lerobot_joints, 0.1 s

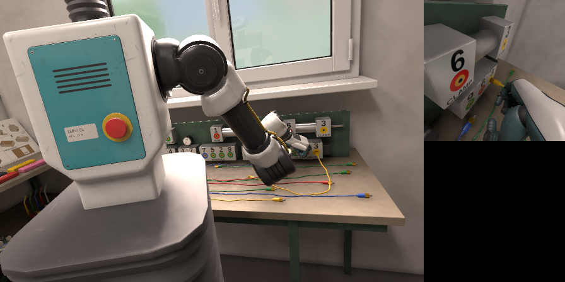R joints 16 28 79 -12 -77 105, 485 -542 58, 39 -4 -92, -16 -99 -2, 15, tips 17 26 107, 17 68 108, 6 44 74, -10 40 66, -22 39 59. Torso joints 335. Base. Camera -483 -181 478, 96 -1 -29, -5 -99 -14
{"j1.pos": 15.8, "j2.pos": 27.9, "j3.pos": 78.9, "j4.pos": -11.6, "j5.pos": -77.1, "j6.pos": 105.3, "grip.pos": 15, "thumb_x.pos": 17.1, "thumb_y.pos": 26.0, "thumb_z.pos": 106.6, "index_x.pos": 17.1, "index_y.pos": 68.1, "index_z.pos": 107.8, "middle_x.pos": 6.2, "middle_y.pos": 43.7, "middle_z.pos": 74.1, "ring_x.pos": -10.1, "ring_y.pos": 40.2, "ring_z.pos": 66.3, "little_x.pos": -21.8, "little_y.pos": 39.2, "little_z.pos": 59.1, "t1.pos": 334.7, "forward.pos": 0.0, "left.pos": 0.0, "turn_left.pos": 0.0}

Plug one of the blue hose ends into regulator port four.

{"j1.pos": 17.3, "j2.pos": 19.3, "j3.pos": 76.5, "j4.pos": -20.3, "j5.pos": -70.2, "j6.pos": 104.7, "grip.pos": 16, "thumb_x.pos": 17.2, "thumb_y.pos": 26.5, "thumb_z.pos": 105.9, "index_x.pos": 16.8, "index_y.pos": 67.9, "index_z.pos": 107.8, "middle_x.pos": 6.2, "middle_y.pos": 43.8, "middle_z.pos": 74.3, "ring_x.pos": -10.2, "ring_y.pos": 40.3, "ring_z.pos": 65.8, "little_x.pos": -21.5, "little_y.pos": 39.2, "little_z.pos": 59.1, "t1.pos": 334.7, "forward.pos": 0.0, "left.pos": 0.0, "turn_left.pos": 0.0}
